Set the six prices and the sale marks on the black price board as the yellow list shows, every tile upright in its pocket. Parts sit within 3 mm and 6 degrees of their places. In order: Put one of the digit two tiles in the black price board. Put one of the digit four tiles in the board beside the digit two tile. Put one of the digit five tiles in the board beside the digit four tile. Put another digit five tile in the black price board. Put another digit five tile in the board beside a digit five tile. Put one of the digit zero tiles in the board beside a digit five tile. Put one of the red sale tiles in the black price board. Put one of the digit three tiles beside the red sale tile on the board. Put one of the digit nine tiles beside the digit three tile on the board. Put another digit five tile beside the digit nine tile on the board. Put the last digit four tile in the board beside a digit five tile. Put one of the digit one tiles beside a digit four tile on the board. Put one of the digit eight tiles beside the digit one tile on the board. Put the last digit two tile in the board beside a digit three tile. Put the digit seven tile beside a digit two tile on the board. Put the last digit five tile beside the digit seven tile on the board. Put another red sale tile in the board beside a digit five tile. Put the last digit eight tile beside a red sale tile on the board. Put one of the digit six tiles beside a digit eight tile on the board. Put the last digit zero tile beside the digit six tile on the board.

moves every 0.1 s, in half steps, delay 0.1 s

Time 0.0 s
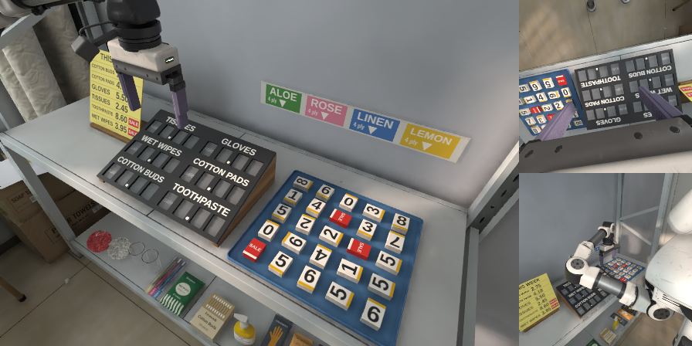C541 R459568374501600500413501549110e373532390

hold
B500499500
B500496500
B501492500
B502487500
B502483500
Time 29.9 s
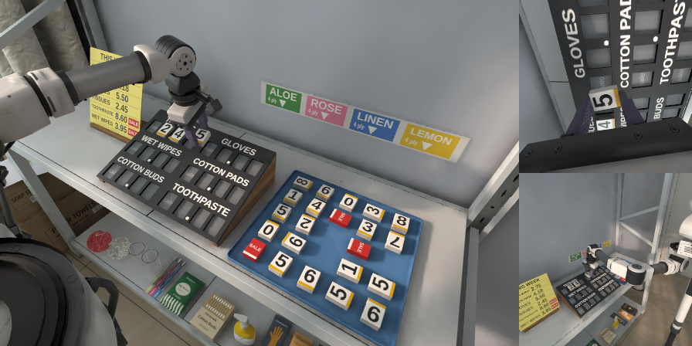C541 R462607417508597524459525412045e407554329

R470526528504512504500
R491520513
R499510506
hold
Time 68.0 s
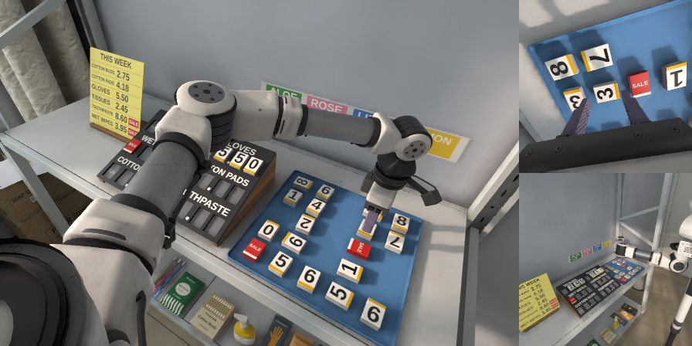C541 R573631365500600500447500415054e485557352

hold
hold
hold
R496510500
R494522499
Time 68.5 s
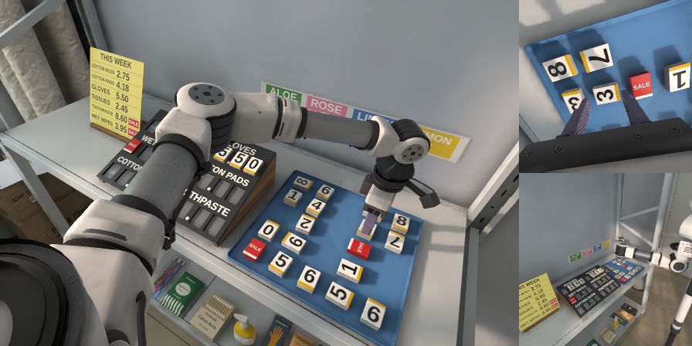C541 R573631365500600501447501415054e485557352

R496526500
R500522500498500500486
R500514498
R500506500
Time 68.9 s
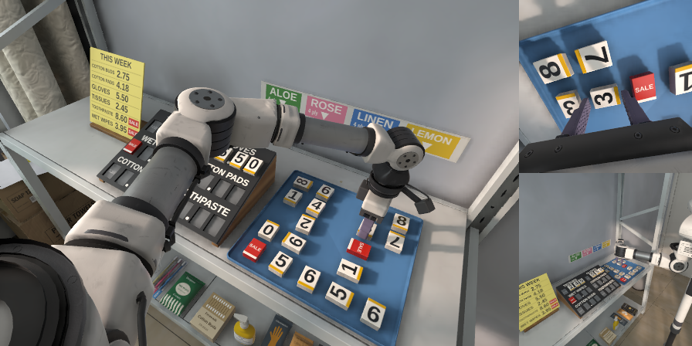C541 R572636365500600500447500415054e485559353

R500502500
hold
hold
hold
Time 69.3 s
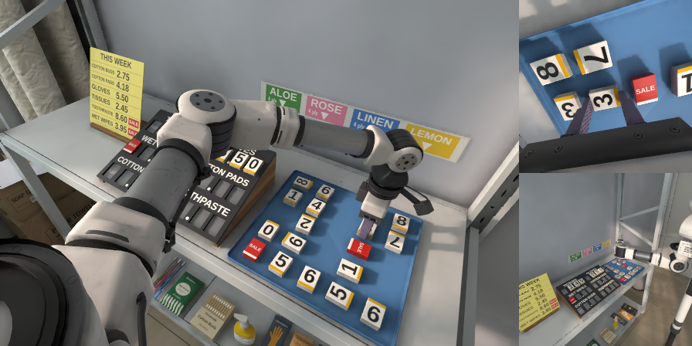C541 R572636364500600500447500415045e485559353

R500500500500500500493
hold
R500500500500500500504
hold
R500492500
R500474500
R492446503
R479418506502498500500
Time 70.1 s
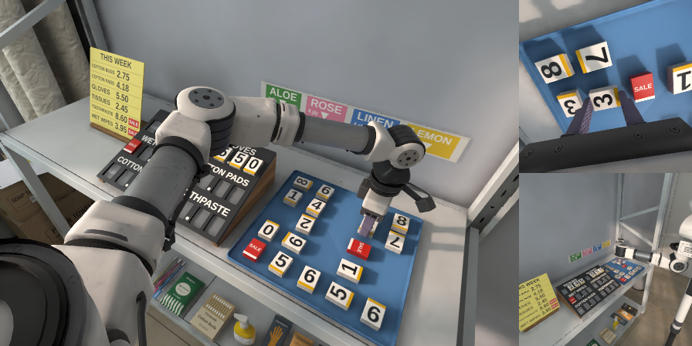C541 R572631365500600500447500415045e483556353

R452406516
R422414526504500500500
R395434535504500498500e396464497
R382454538504498498500e382474490
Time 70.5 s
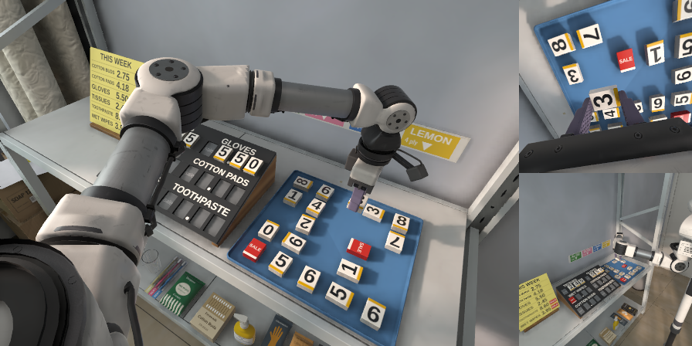C541 R556613370501600503448503415045e467546353

R376470540504498498500e385484484
R374480542506500501500
R372488541506500501500
R374492542506498499500
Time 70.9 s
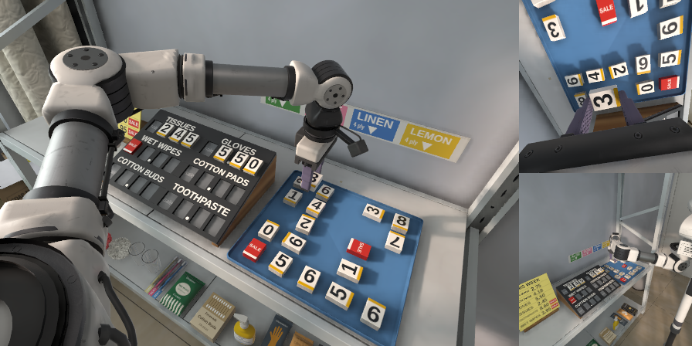C541 R526608380503600508448508415045e442543348

R374496542506498499500
R372498543506500499500
R372502543506500499500
R372504543506498499500
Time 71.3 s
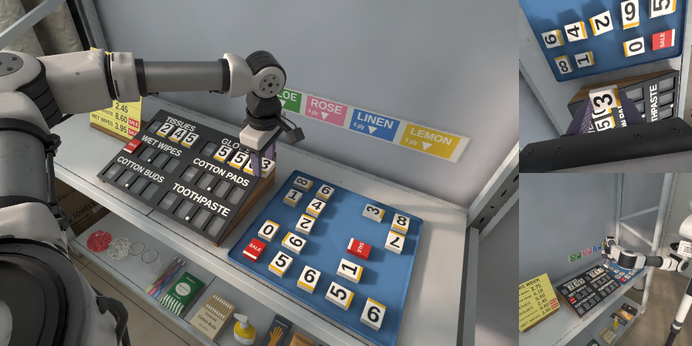C541 R502607388504599512449513415045e421543338

R372506541506498499500
R372506541506500499500
R372508541506500499500
R374510544506498499500
